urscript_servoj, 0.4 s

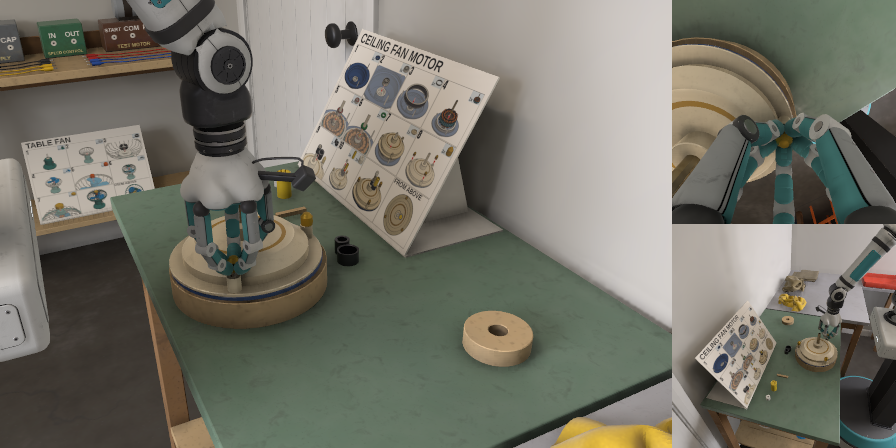R joints -10 7 142 -1 31 -167, 382 57 96, 1 -1 -100, -100 3 -1, 12, tips 0 -14 147, 14 -5 146, 9 12 146, -8 11 147, -14 -4 147. Torso joints 661. Base. Camera 197 -640 511, 38 80 -46, 90 -43 -1
servoj([-0.1803, 0.1232, 2.4719, -0.0225, 0.5426, -2.9091])
rq_move(236)
set_thumb([0.000, -0.014, 0.147])
set_index([0.014, -0.005, 0.146])
set_middle([0.009, 0.012, 0.146])
set_ring([-0.008, 0.011, 0.147])
set_little([-0.014, -0.004, 0.147])
set_torso([0.661])
set_base([0.000, 0.000, 0.0000])

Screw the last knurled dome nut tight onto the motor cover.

servoj([-0.1765, 0.1273, 2.4835, -0.0072, 0.5097, -2.9257])
rq_move(254)
set_thumb([0.000, -0.005, 0.142])
set_index([0.004, -0.002, 0.141])
set_middle([0.002, 0.005, 0.141])
set_ring([-0.001, 0.001, 0.140])
set_little([-0.004, -0.001, 0.141])
